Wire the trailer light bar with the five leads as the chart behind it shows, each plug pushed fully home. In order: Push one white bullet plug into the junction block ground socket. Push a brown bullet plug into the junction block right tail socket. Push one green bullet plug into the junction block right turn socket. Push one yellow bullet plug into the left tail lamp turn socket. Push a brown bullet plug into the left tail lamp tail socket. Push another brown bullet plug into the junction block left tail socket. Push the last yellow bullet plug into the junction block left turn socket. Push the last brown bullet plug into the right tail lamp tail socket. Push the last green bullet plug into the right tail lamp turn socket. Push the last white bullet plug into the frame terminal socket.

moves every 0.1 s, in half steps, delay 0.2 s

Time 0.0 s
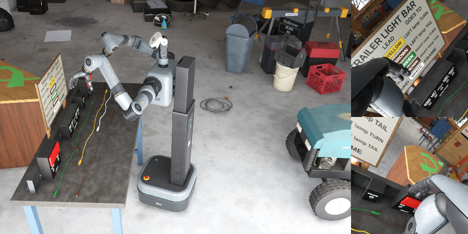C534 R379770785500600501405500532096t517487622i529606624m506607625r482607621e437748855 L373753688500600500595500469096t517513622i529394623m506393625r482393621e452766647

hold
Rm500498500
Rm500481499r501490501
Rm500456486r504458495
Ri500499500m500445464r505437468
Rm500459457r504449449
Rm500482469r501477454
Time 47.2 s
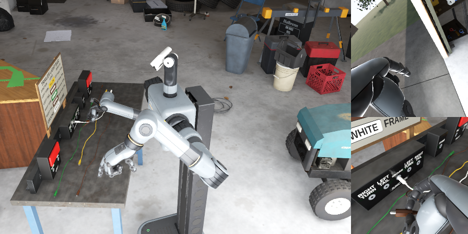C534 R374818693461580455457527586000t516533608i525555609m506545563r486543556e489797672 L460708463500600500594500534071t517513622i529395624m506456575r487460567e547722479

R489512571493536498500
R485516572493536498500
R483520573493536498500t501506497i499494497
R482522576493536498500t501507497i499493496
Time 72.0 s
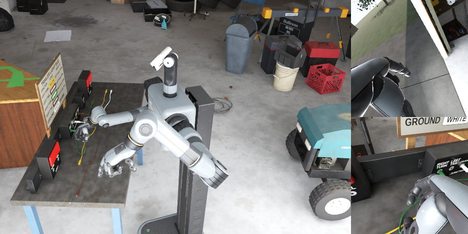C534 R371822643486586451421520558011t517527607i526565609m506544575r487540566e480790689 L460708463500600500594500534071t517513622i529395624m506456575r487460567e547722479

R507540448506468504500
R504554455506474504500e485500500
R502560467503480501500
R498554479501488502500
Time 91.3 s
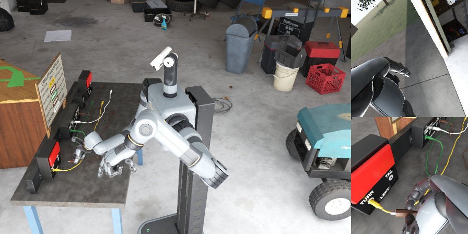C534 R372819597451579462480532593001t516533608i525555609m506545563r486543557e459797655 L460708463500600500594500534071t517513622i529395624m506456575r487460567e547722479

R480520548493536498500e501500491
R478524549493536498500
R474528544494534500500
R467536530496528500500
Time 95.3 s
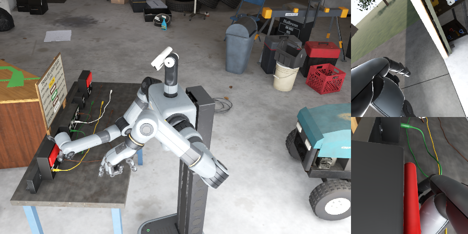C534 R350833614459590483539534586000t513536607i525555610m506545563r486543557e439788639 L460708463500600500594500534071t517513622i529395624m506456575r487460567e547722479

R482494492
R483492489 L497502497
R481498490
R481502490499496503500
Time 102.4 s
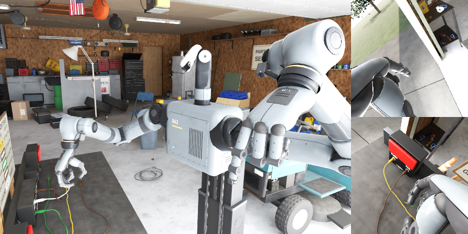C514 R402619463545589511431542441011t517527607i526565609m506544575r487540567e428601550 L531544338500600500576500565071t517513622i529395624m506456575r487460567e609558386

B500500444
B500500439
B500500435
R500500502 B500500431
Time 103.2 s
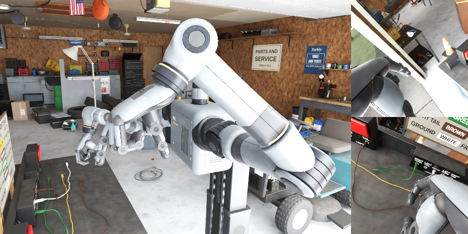C514 R402619513545589494414542471011t517527607i526565609m506544575r487540567e456601584 L475544350500600500594500533071t517513622i529395624m506456575r487460567e567558366

B500500417
B500500416
B500500415
B500500415
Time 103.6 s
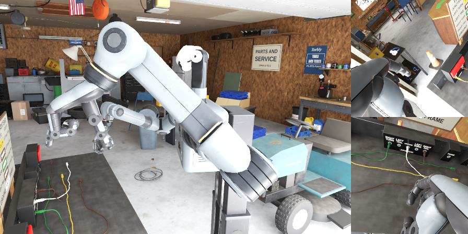C514 R411619545543589483410542493011t517527607i526565609m506544575r487540567e480601600 L442544369500600500600500509071t517513622i529395624m506456575r487460567e536558362

B500500414
B500500414
B500500415
B500500417
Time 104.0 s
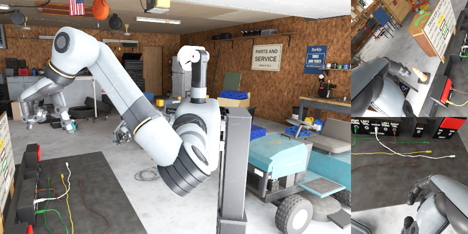C514 R429619575537589472411542516011t517527607i526565609m506544575r487540567e510601610 L414544396500600500599500483071t517513622i529395624m506456575r487460567e503558366

B500500419
B500500421
B500500423
B500500426
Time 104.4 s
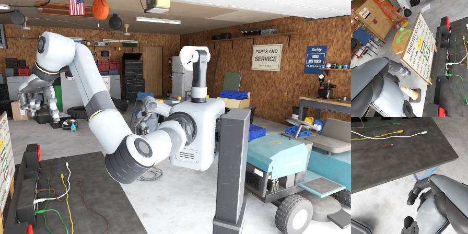C514 R453619598529589464417542538011t517527607i526565609m506544575r487540567e541601612 L395544429500600500591500459071t517513622i529395624m506456575r487460567e473558378

B500500430
B500500434
L500500498 B500500438
B500500442
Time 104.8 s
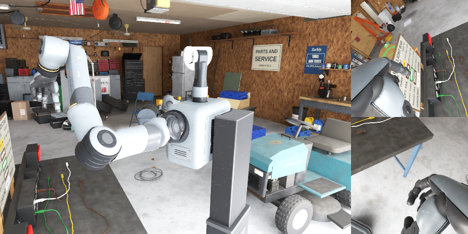C514 R479619613520589459428542555011t517527607i526565609m506544575r487540567e568601607 L385544461500600500580500440071t517513622i529395624m506456575r487460567e449558394

B500500447
L500500498 B500500453
B500500458
B500500463
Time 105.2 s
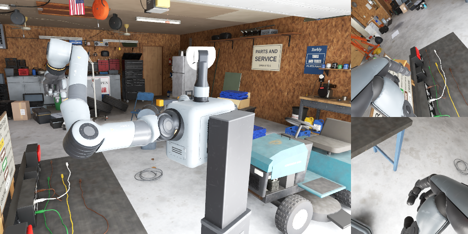C514 R501619621513589456438542567011t517527607i526565609m506544575r487540567e588601599 L382544487500600500569500427071t517513622i529395624m506456575r487460567e433558411

R498500500 L500500498 B500500469
B500500475
R498498498 L500500498 B500500481
B500500486
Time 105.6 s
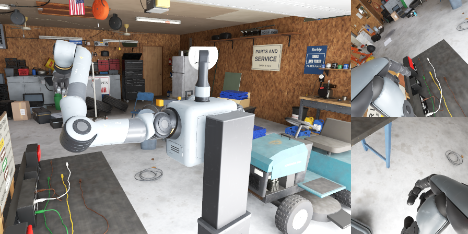C514 R515619624508589455446542573011t517527607i526565609m506544575r487540567e600601592 L382544503500600500560500420071t517513622i529395624m506456575r487460567e424558423

R498500498 L500500496 B500500493
hold
hold
hold
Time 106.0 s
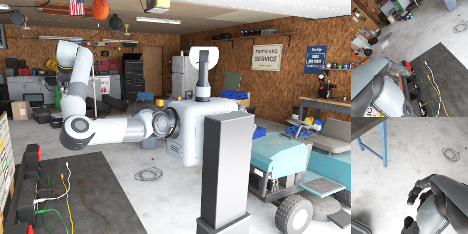C514 R519619624506589455448542575011t517527607i526565609m506544575r487540567e604601590 L383544508500600500558500418071t517513622i529395624m506456575r487460567e422558428

hold
hold
B500500500
B504500496
B512500487
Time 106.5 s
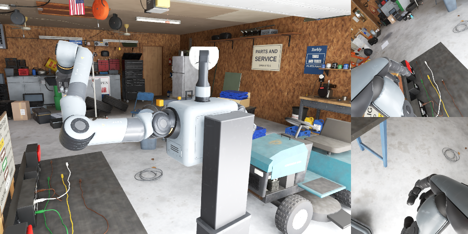C514 R519619624506589455448542575011t517527607i526565609m506544575r487540567e604601590 L383544508500600500558500418071t517513622i529395624m506456575r487460567e422558428

B521500477
L495502513 B530499467
R499506510 B539498458
L498502512 B547498451
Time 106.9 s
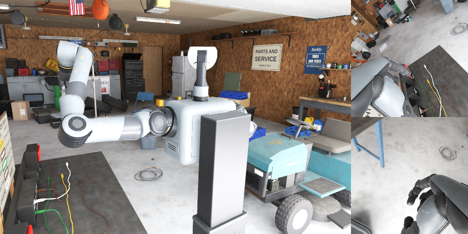C514 R522618629504589455452541577011t517527607i526565609m506544575r487540567e605601591 L380544519500600501554501416071t517513622i529395624m506456575r487460567e417559436

B553497446
B558497441
B563496435
B566496433
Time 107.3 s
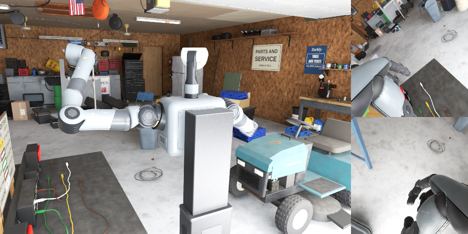C514 R533619648497589454464542584011t517527607i526565609m506544575r487540567e609601597 L376544562500600500540500408071t517513622i529395624m506456575r487460567e400558470

L503500507 B568496430
B569495430
R504500500 B568495429
B566496432
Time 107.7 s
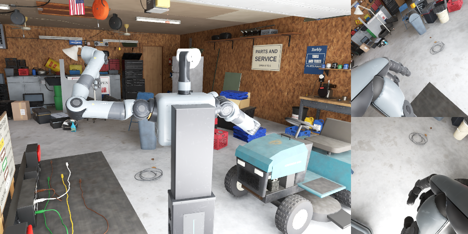C514 R551619671488589456483542589011t517527607i526565609m506544575r487540567e615601604 L380545620500600500520500402071t517513622i529395624m506456575r487460567e385558523

B563496438
B559496441
L500498494 B553497445
B547498454
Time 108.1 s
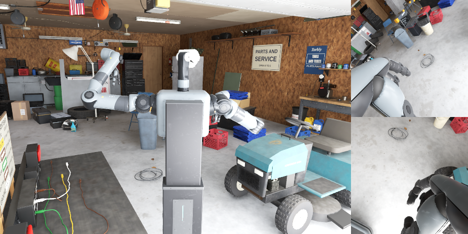C514 R575619689479589459501542591011t517527607i526565609m506544575r487540567e623601610 L396545674500600500499500400071t517513622i529395624m506456575r487460567e381558579

B539498462
R498498496 B531498468
L498498490 B522499478
R497496495 B513499489
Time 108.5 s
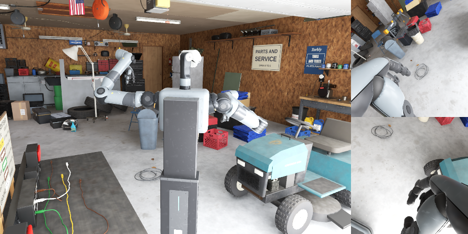C514 R592619698473589462514542590011t517527607i526565609m506544575r487540567e629601613 L414545709500600500485500401071t517513622i529395624m506456575r487460567e385558620

L493498489
B502499502
B504499508
B507499515
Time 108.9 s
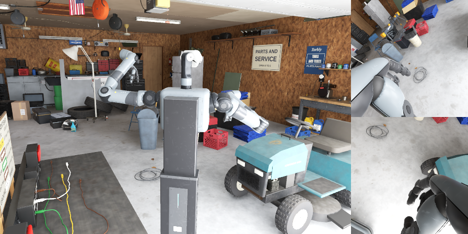C514 R596619701472589463516542589011t517527607i526565609m506544575r487540567e631601615 L417545715500600500483500402071t517513622i529395624m506456575r487460567e388558631

B510500522
R499504507 B513500528
B516500535
R497498500 L496500499 B519500541
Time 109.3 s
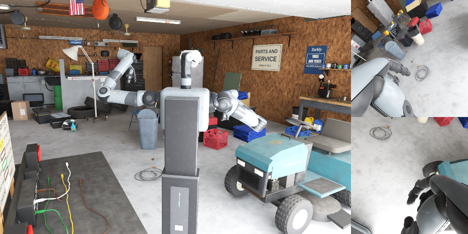C514 R591619707474589462512542590011t517527607i526565609m506544575r487540567e631601622 L412544714500600500487500401071t517513622i529395624m506456575r487460567e387559629

B521500548
R499500501 B523501554
B525501560
L498502501 B528501564
